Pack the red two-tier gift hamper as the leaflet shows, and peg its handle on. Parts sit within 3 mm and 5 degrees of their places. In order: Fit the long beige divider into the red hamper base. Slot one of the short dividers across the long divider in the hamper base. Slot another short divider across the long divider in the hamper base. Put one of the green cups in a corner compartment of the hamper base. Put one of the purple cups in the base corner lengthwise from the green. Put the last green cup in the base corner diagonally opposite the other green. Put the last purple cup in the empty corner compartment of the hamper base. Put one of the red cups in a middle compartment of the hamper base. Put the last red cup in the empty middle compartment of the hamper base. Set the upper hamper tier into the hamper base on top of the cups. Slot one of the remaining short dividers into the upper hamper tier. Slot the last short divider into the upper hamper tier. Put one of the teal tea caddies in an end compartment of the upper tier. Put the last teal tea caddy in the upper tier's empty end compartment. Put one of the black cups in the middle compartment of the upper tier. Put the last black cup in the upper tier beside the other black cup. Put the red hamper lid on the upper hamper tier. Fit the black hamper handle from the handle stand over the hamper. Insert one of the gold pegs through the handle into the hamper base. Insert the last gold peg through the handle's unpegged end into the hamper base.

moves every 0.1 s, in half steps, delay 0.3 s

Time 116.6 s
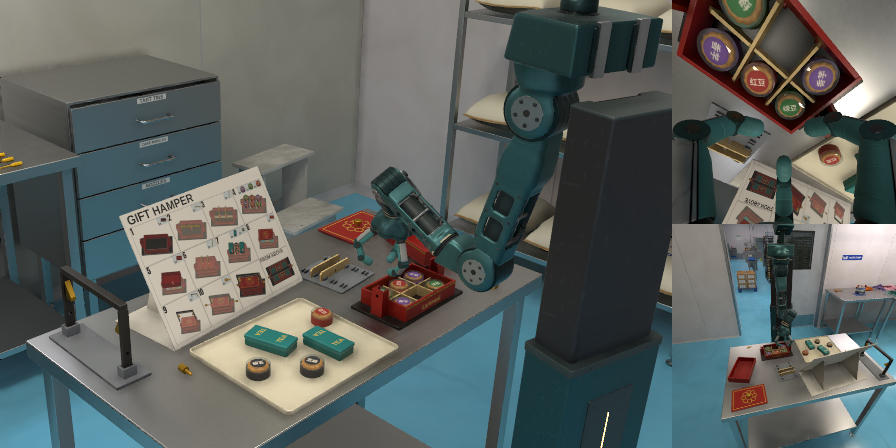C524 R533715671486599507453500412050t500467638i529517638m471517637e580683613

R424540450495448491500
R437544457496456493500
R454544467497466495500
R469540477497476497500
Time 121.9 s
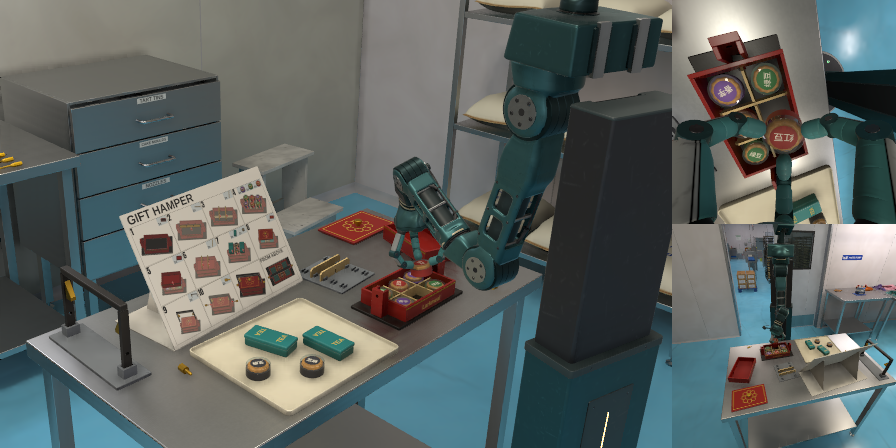C524 R558713672520597489503489401043t500469637i526515636m475515636e584684614

Ri496496498m503496498
R500500500i496496498m503496498
Ri496496498m503496498
Rt500503498i497496498m503496498
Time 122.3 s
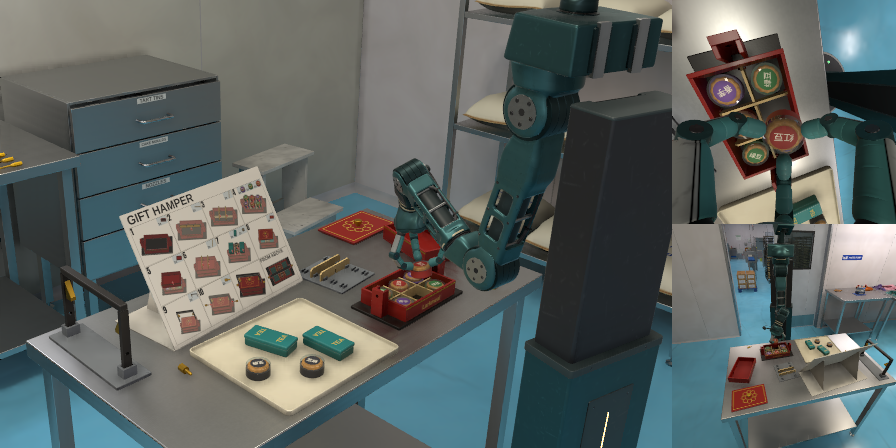C524 R558714672520597490503489401043t500469637i526515636m475515636e584684614

R500502500i497496498m503496498
R500516500i497496498m503496498
R499532498i497496498m503496498
R499546498i497496498m503496498
R498554501i497496498m503496498
R500550500i497496498m503496498
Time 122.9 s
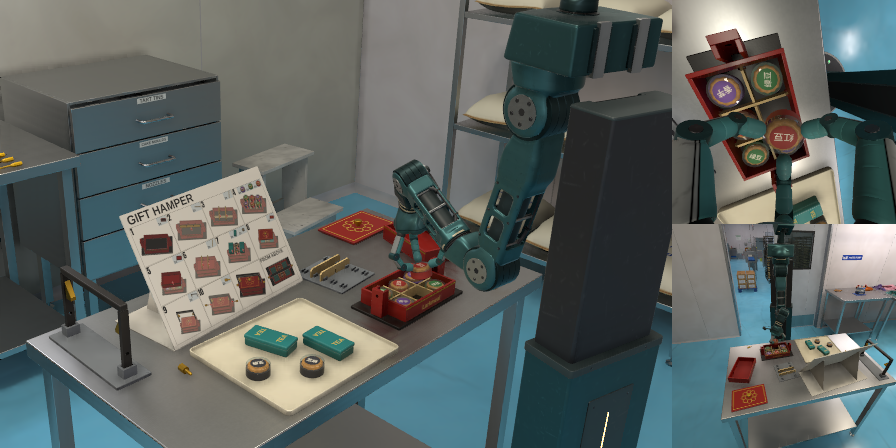C524 R558715672520597490503489401043t500469637i525515637m475515636e585684614

R500538500i497496498m503496498
R500524500i497496498m503496498
R500516500t500504499i497496498m503496498
Ri497496498m503496498
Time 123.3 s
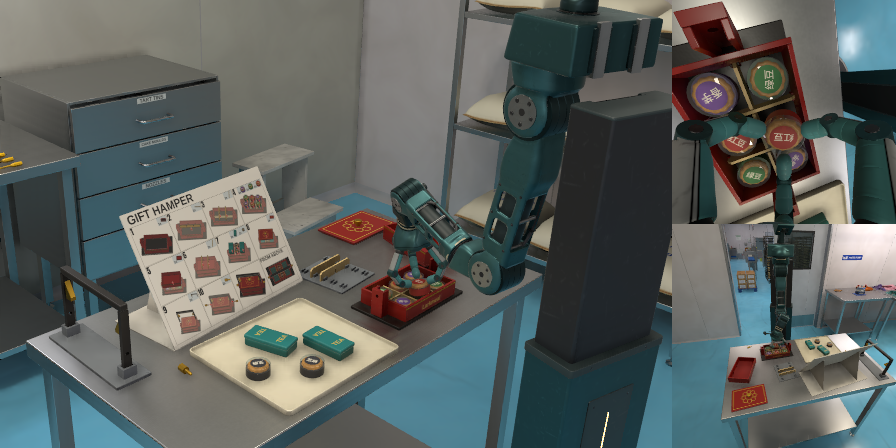C524 R558726672520597489503489401043t500469637i525515637m475515636e587684611

R500502500t500503499i498497499m502497499
Rt500501499i499499499m501499499
Rt500499500i501500500m499500500
Rt500498500i501501500m499501500
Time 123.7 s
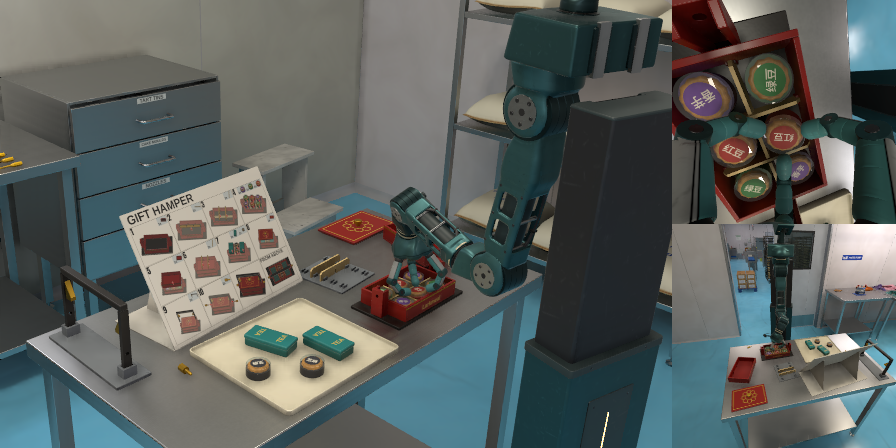C524 R558730672520597490503489401043t500469637i525515637m475515636e587684610

Rt500497500i502501500m498501500
Ri503502501m497502501
Rt500499501m498501501
Rt500501500
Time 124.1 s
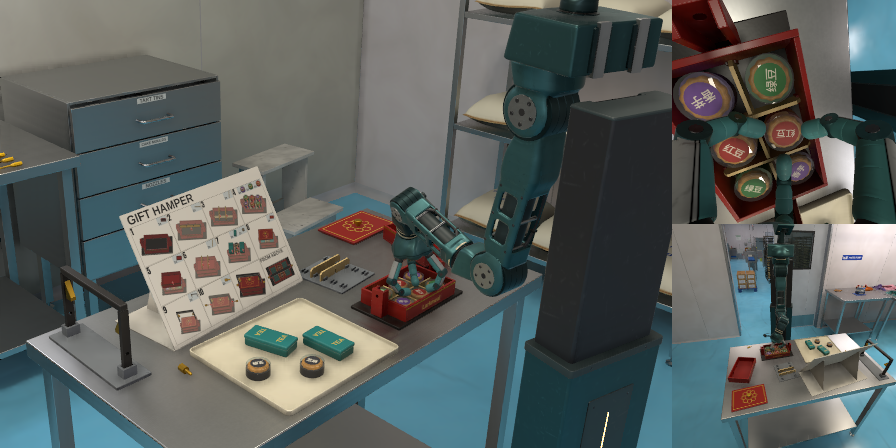C524 R557730672520597490503489401044t500468637i526515636m474515636e587684610

Rt500501500
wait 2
R500482500
R501464502t500503499i497499499m502499499
R500466515501500502500t500508499i493496499m507496499
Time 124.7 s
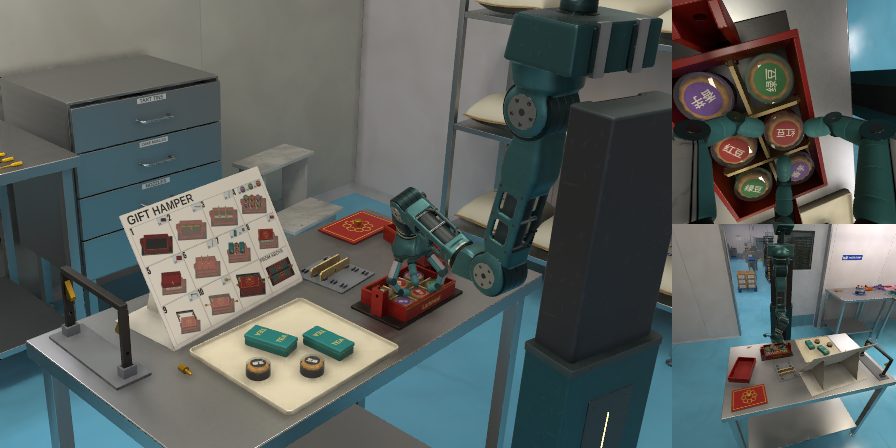C524 R557730672520597490503489401049t500467637i529517637m472516637e587684610

R500476529501500504500t500511499i490494499m510494499
R500486539502502506500t500509500i490494500m511494500
R501494543504504507500t500510500i489494500m510494500
R499500544505504511500t500500499i498499498m502499498
